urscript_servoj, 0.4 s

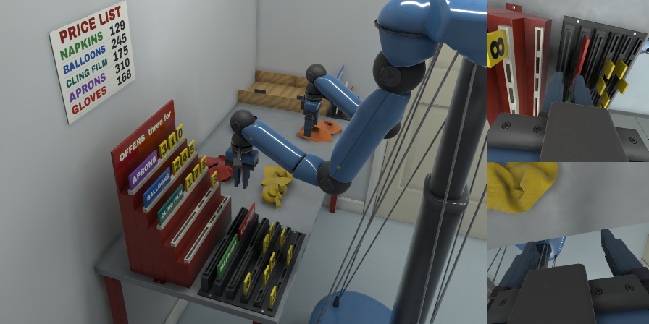R joints 24 -4 118 0 -114 -23, 371 -342 212, 0 0 -100, 0 -100 0, 94. L joints -14 13 98 0 -110 -76, 495 110 213, 1 0 -100, -100 0 -1, 18. Torso joints 845. Base. Camera 66 1286 1097, 28 -79 -54, -94 -34 1
servoj([0.4109, -0.0682, 2.0626, 0.0014, -1.9940, -0.4096]) # right
rq_move(0) # right
servoj([-0.2493, 0.2221, 1.7132, -0.0018, -1.9259, -1.3204]) # left
rq_move(207) # left
set_torso([0.845])
set_base([0.000, 0.000, 0.0000])

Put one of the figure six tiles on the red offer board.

servoj([0.4105, -0.0689, 2.0635, 0.0012, -1.9937, -0.4093]) # right
servoj([-0.2587, 0.0136, 1.7805, -0.0056, -1.7956, -1.3122]) # left
set_base([0.000, 0.000, -0.0002])
